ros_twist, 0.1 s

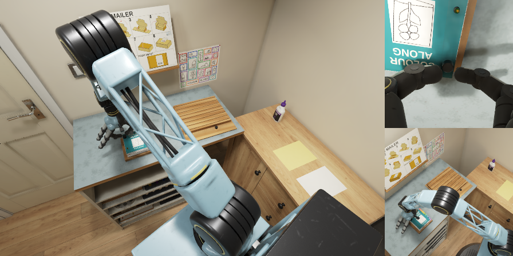R 752 37 85, 0 0 -100, 18 98 0, 16, tips 0 -21 158, 30 125 157, 0 18 160, -30 124 157. Camera 1 154 906, 51 -41 -76, -63 -78 0

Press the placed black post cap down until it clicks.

twist: {linear: {x: 0.000, y: 0.000, z: 0.000}, angular: {x: 0.00, y: 0.00, z: 0.00}}
gripper: {position: 0.008}
thumb: {thumb_x: 0.000, thumb_y: 0.025, thumb_z: 0.002}
index: {index_x: 0.000, index_y: 0.000, index_z: 0.000}
middle: {middle_x: 0.000, middle_y: -0.022, middle_z: -0.007}
ring: {ring_x: 0.000, ring_y: 0.000, ring_z: 0.000}
